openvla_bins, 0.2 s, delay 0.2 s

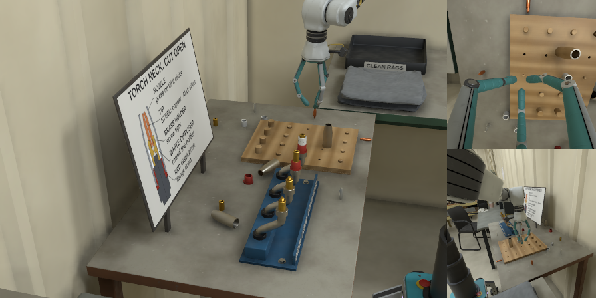R 278 -143 1835, 3 88 47, -69 36 -63, 21, tips 0 -17 200, 15 8 199, -14 9 199. Base. Camera 869, -2 -88 -48

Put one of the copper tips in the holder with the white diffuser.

135 126 155 128 132 129 32 128 128 128 128 128 128 128 128 128 128 128 128
